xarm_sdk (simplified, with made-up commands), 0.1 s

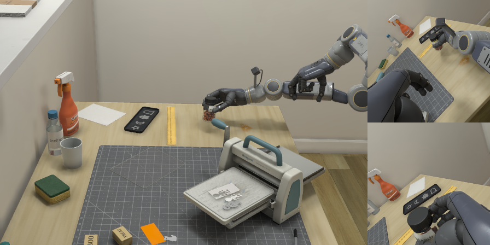R 814 -138 90, 65 66 -38, 71 -70 0, 39, tips 16 20 124, 22 74 125, 4 74 125, -13 71 122, -27 70 110. L 499 -31 210, 0 0 -100, -100 8 0, 60, tips 15 -9 124, 24 -84 126, 6 -85 125, -10 -40 66, -21 -39 59. Camera 706 1446 845, 11 -88 -46, -99 -14 3
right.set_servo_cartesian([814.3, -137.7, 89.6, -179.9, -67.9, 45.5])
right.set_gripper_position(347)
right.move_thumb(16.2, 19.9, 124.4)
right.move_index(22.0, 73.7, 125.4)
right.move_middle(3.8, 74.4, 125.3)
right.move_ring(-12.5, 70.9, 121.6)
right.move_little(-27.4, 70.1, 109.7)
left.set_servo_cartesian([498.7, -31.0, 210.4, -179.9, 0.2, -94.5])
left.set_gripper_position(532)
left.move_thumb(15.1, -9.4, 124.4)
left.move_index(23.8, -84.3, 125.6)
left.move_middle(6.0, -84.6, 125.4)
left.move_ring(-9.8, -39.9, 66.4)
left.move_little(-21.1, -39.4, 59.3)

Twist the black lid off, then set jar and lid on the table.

right.set_servo_cartesian([788.8, -128.1, 105.6, -181.1, -68.0, 55.6])
right.set_gripper_position(215)
right.move_thumb(18.2, 59.9, 109.4)
right.move_index(20.0, 51.7, 119.4)
right.move_middle(4.8, 60.4, 121.3)
right.move_ring(-11.5, 64.9, 120.6)
right.move_little(-27.4, 70.0, 109.7)
left.set_servo_cartesian([498.8, -31.0, 210.9, -180.1, -0.2, -108.5])
left.set_gripper_position(536)
left.move_thumb(15.2, -9.1, 124.5)
left.move_index(23.8, -84.7, 125.6)
left.move_middle(6.0, -84.2, 125.4)
left.move_ring(-9.2, -40.0, 66.0)
left.move_little(-20.8, -39.4, 59.2)
